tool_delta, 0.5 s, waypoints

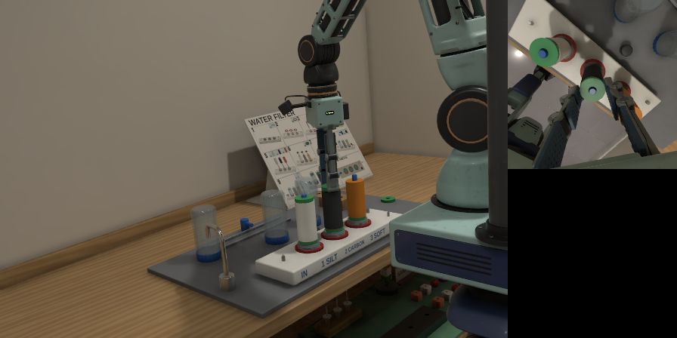R 133 315 1192, 0 100 0, -14 0 99, 38. Base. Camera 1353, -2 22 97, 99 11 0

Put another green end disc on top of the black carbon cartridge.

R500500502500500500513
